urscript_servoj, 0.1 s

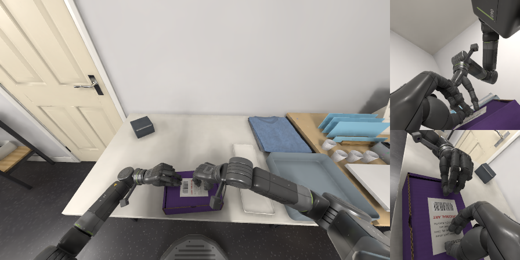R joints 39 36 -60 130 40 -74 21, 327 -30 873, 1 1 -100, 58 81 1, 18, tips 16 30 124, 23 62 124, 6 65 125, -10 40 66, -21 39 59. L joints 10 31 -24 89 -42 76 81, 329 72 893, -8 -92 -37, 3 37 -93, 17, tips 15 -31 125, 24 -63 125, 7 -63 125, -10 -40 66, -21 -39 59. Torso joints 311. Base. Head 0 41. Camera 87 1 1408, 73 0 -68, 0 -100 0
servoj([0.6780, 0.6355, -1.0523, 2.2690, 0.6951, -1.2893, 0.3694]) # right
rq_move(206) # right
set_thumb([0.016, 0.030, 0.124]) # right
set_index([0.023, 0.062, 0.124]) # right
set_middle([0.006, 0.065, 0.125]) # right
set_ring([-0.010, 0.040, 0.066]) # right
set_little([-0.021, 0.039, 0.059]) # right
servoj([0.1761, 0.5361, -0.4242, 1.5575, -0.7265, 1.3319, 1.4183]) # left
rq_move(211) # left
set_thumb([0.015, -0.031, 0.125]) # left
set_index([0.024, -0.063, 0.125]) # left
set_middle([0.007, -0.063, 0.125]) # left
set_ring([-0.010, -0.040, 0.066]) # left
set_little([-0.021, -0.039, 0.059]) # left
set_torso([0.311])
set_base([0.000, 0.000, 0.0000])
set_head([0.0009, 0.7208])

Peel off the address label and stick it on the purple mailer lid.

servoj([0.6790, 0.6340, -1.0552, 2.2621, 0.6979, -1.2971, 0.3699]) # right
rq_move(198) # right
set_thumb([0.015, 0.028, 0.124]) # right
set_index([0.023, 0.064, 0.125]) # right
set_middle([0.006, 0.065, 0.126]) # right
set_ring([-0.010, 0.040, 0.067]) # right
servoj([0.1590, 0.6036, -0.3519, 1.5411, -0.6742, 1.4145, 1.4316]) # left
rq_move(210) # left
set_middle([0.007, -0.062, 0.125]) # left
set_ring([-0.010, -0.041, 0.066]) # left
set_little([-0.022, -0.039, 0.059]) # left
set_torso([0.310])
